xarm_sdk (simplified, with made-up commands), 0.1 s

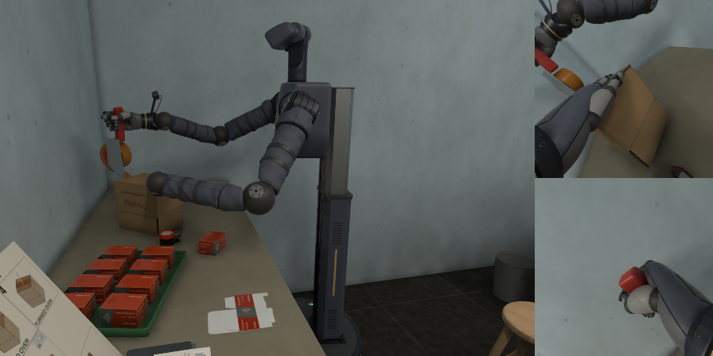R 747 54 1207, 49 87 -7, 86 -48 15, 0, tips 20 60 108, 20 40 77, 4 27 75, -8 25 74, -19 27 76. L 533 131 924, 12 -49 -87, -18 85 -50, 29, tips 56 -104 74, 27 -144 97, 4 -153 102, -17 -145 97, -40 -124 84. Base. Camera 254 1364 1320, -7 -97 -25, -100 7 1
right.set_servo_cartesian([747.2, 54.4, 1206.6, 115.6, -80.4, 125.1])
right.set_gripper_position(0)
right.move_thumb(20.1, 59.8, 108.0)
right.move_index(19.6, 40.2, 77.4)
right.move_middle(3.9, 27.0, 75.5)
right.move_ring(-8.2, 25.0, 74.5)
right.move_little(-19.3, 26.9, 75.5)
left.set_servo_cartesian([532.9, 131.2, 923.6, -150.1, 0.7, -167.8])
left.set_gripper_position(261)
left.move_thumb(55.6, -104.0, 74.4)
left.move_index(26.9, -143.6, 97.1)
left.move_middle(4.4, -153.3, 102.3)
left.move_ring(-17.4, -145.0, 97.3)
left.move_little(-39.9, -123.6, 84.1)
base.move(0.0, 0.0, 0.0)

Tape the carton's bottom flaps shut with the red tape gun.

right.set_servo_cartesian([746.4, 56.4, 1221.2, 131.4, -82.5, 108.9])
right.move_thumb(21.3, 77.1, 95.3)
right.move_index(19.5, 36.0, 71.2)
right.move_middle(4.0, 26.0, 67.6)
right.move_ring(-8.2, 25.1, 72.2)
right.move_little(-17.4, 25.1, 71.7)
left.set_servo_cartesian([532.4, 132.5, 915.4, -152.2, 0.2, -167.6])
left.set_gripper_position(128)
left.move_thumb(55.3, -104.1, 74.5)
left.move_index(25.9, -135.6, 105.1)
left.move_middle(4.4, -151.2, 105.4)
left.move_ring(-18.4, -142.0, 100.2)
left.move_little(-39.8, -122.5, 85.3)
